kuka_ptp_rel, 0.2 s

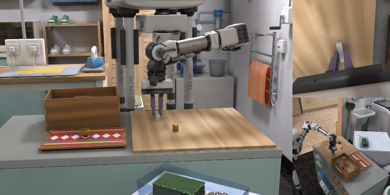R joints -39 105 90 124 77 82 -74, 601 -160 32, -1 0 -100, -18 -98 0, 14. Torso joints 560. Base. Camera 1835 -526 390, -94 25 -23, 26 97 -2

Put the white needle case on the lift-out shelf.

GRIP(0.0)
